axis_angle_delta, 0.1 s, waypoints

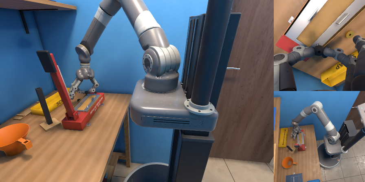R 532 -252 95, 9 8 -99, 76 64 12, 19, tips 0 -23 157, 30 94 176, 0 19 160, -30 95 177. Base. Camera 85 561 511, 11 -90 -43, -99 -12 -1

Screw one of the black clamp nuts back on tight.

position: 0.0 0.0 -0.3; gripper: 0.5; thumb: 0.0 0.5 -0.2; index: 0.0 0.0 0.0; middle: 0.0 -0.9 -0.4; ring: 0.0 0.0 -0.1
base: 0.1 0.0 0.0
